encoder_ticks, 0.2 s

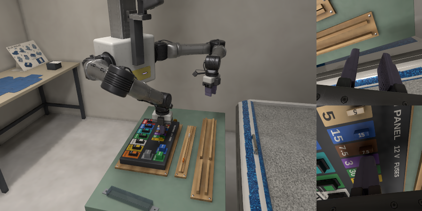R joints 101 21 -127 126 -102 58 -16, 357 -76 56, 1 0 -100, 86 51 0, 0. L joints 89 59 -90 125 -91 89 -113, 419 250 179, 0 0 -100, 0 100 0, 33. Torso joints 362. Base. Camera 1081 -819 705, -64 63 -44, 71 70 -2
3194,2289,606,3479,887,2705,1868,0,3060,2714,1023,3475,1010,3065,760,33,362,0,0,2048

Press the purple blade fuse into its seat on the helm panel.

3194,2290,607,3479,890,2705,1866,25,3059,2714,1023,3475,1010,3064,760,33,362,0,0,2048
